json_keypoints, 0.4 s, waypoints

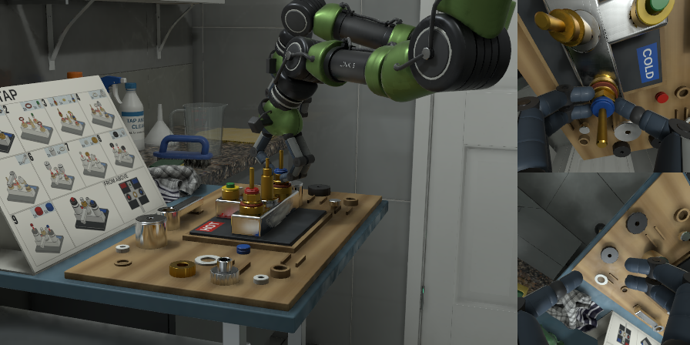R 548 -314 164, 0 0 -100, -75 66 0, 47, tips 0 -33 130, 12 32 130, -12 32 131. L 478 -79 85, -1 -2 -100, 92 -39 0, 20, tips 0 18 129, 12 -19 130, -12 -19 130. Base. Camera 52 1174 379, 34 -92 -21, -94 -35 0
{"right": {"points": [547.9, -314.0, 284.2, 573.1, -336.2, 164.2, 522.3, -291.8, 164.2], "thumb": [0.0, -32.9, 129.7], "index": [11.5, 31.7, 130.4], "middle": [-11.5, 31.8, 130.8]}, "left": {"points": [479.0, -76.2, 204.9, 496.1, -86.3, 84.9, 459.3, -70.8, 85.0], "thumb": [0.0, 18.4, 128.7], "index": [11.5, -18.5, 130.1], "middle": [-11.5, -18.6, 129.9]}, "base": [0.0, 0.0, 0.000]}

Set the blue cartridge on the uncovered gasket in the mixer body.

{"right": {"points": [548.0, -313.8, 284.1, 573.2, -336.1, 164.1, 522.4, -291.7, 164.2], "thumb": [0.0, -33.3, 130.1], "index": [11.5, 32.0, 130.6], "middle": [-11.5, 32.0, 131.1]}, "left": {"points": [477.5, -78.6, 203.6, 500.9, -71.2, 83.5, 453.5, -85.0, 83.6], "thumb": [0.0, 23.1, 128.6], "index": [11.5, -23.1, 130.1], "middle": [-11.5, -23.3, 130.0]}, "base": [0.2, 0.1, 0.000]}
